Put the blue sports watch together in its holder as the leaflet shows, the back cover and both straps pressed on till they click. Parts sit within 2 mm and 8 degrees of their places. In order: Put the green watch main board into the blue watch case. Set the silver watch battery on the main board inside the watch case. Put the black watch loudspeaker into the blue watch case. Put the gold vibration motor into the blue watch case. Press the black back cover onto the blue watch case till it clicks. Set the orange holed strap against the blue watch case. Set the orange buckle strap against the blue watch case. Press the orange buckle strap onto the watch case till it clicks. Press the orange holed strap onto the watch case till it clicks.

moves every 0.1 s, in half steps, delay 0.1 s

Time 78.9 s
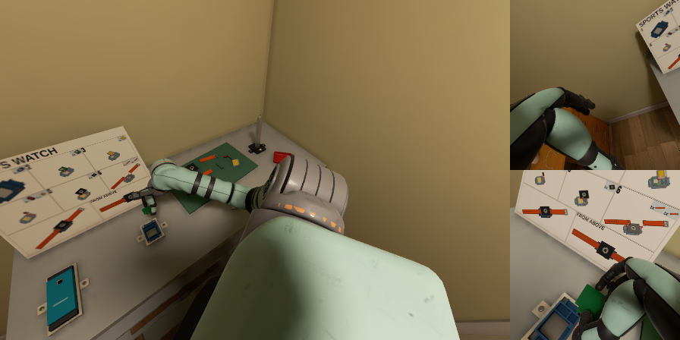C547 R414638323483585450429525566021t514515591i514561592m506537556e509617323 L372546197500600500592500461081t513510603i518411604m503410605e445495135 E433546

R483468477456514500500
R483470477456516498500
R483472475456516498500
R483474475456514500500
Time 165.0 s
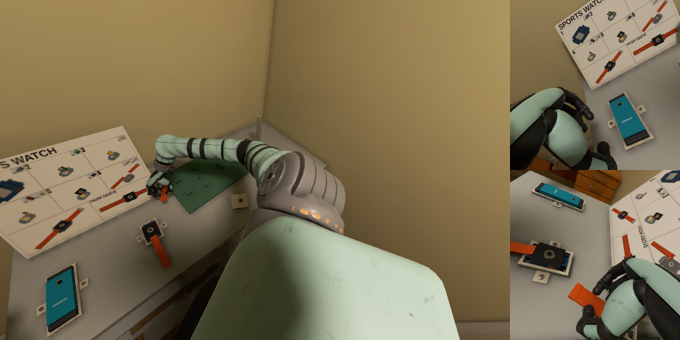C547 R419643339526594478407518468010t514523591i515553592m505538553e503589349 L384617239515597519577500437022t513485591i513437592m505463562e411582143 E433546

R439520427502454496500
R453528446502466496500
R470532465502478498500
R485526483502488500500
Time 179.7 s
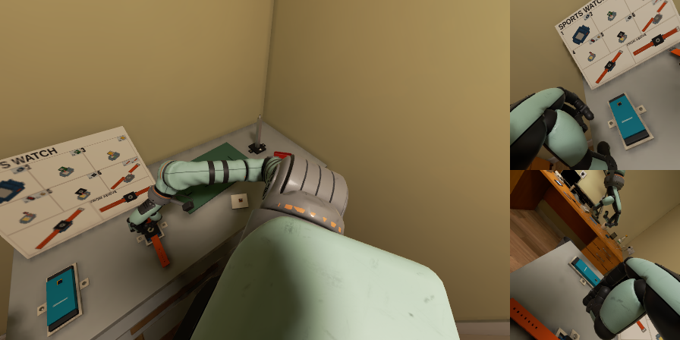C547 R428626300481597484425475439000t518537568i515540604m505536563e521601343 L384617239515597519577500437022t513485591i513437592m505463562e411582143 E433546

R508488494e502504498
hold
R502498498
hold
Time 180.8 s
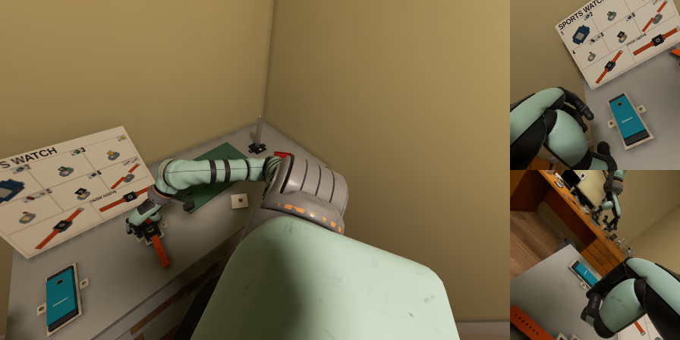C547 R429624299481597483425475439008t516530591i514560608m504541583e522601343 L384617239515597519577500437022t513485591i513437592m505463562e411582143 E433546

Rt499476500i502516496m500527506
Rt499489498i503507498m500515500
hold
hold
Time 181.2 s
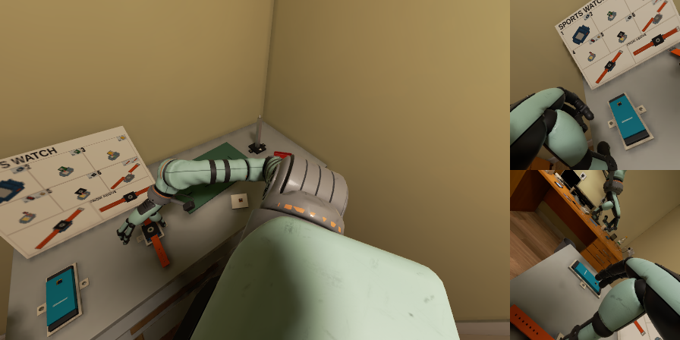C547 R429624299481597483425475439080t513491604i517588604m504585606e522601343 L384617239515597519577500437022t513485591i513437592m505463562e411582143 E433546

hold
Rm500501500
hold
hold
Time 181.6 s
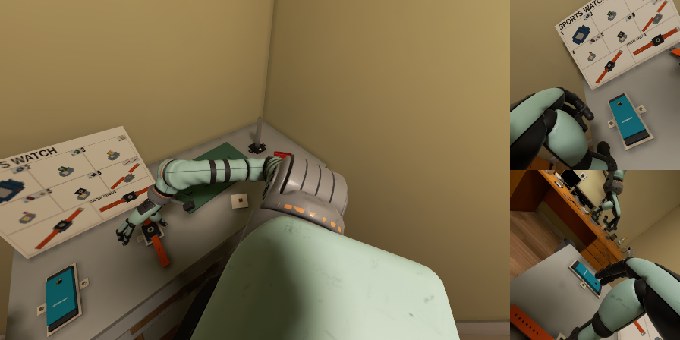C547 R429624299481597483425475439080t513489603i518589604m504589606e522601343 L384617239515597519577500437022t513485591i513437592m505463562e411582143 E433546

hold
hold
hold
hold
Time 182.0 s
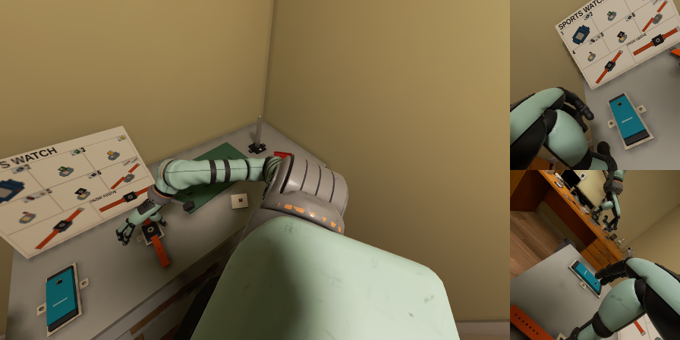C547 R429624299481597483425475439080t513489603i518589604m504589606e522601343 L384617239515597519577500437022t513485591i513437592m505463562e411582143 E433546

done
